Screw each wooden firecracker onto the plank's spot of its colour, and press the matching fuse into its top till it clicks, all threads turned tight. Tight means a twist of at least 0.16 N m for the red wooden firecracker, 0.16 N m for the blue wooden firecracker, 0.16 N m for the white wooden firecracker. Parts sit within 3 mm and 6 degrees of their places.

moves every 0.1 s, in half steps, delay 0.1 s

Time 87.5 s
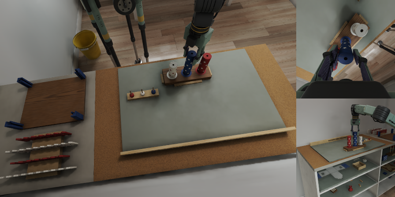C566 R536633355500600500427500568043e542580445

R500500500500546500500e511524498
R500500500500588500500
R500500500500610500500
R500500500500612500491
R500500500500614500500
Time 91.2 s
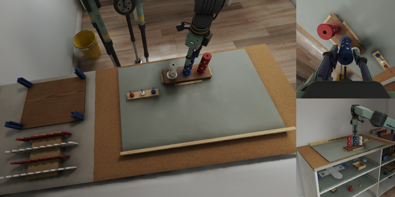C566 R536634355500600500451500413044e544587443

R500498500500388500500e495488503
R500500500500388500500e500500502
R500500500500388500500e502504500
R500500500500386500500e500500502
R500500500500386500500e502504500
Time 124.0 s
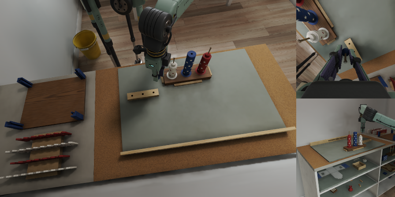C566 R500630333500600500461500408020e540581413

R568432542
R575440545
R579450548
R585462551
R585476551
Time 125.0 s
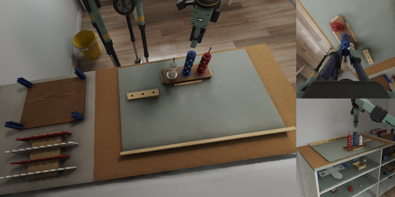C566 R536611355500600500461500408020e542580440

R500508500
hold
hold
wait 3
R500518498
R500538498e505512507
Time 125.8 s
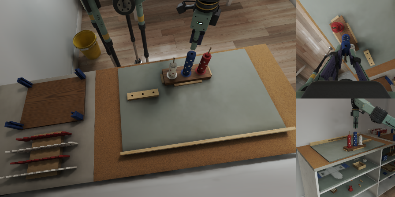C566 R536614355500600500461500408020e543581440

R500544498
R500536500
R500522500
hold
hold
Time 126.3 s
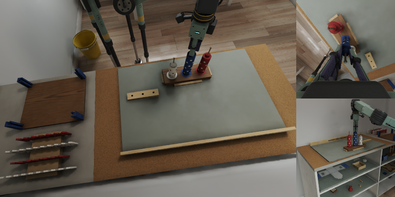C566 R536622355500600500461500408020e544585441

R500512500
R500520500
R500524500
R500526498
hold
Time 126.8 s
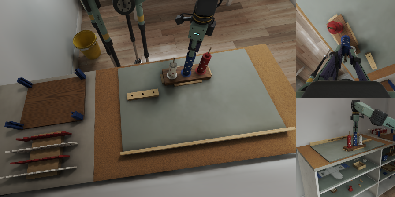C566 R536624355501600500461500408020e544586442

hold
R500510500
R500504500
R500502500
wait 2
R500500500500500500514
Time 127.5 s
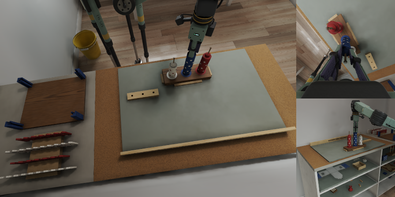C566 R536624355500600500461500408020e544586442

hold
hold
hold
hold
hold
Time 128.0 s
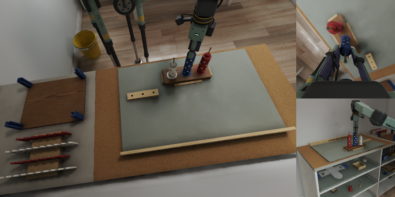C566 R536624355500600500461500408034e544586442

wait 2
R500470500500500500536
R500438500
R499416506
R497418518
R494432548
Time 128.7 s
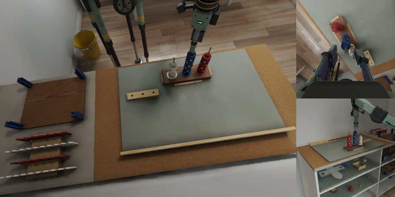C566 R536611356500600500461500408054e542581441

R491458574
R491474574
R492484558e487496551
R495492532
R498498512
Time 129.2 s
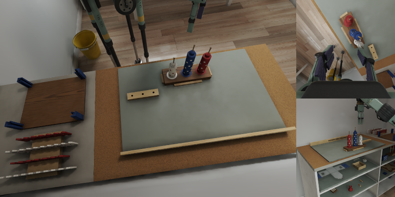C566 R534601371501600499461499408070e539577453

hold
hold
hold
hold
hold
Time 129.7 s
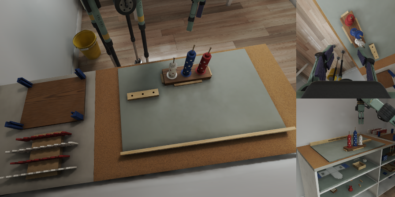C566 R534601372500600500461500408070e539577454

hold
hold
hold
hold
hold
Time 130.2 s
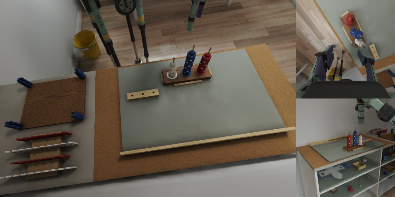C566 R534601372500600500461500408070e539577454

done
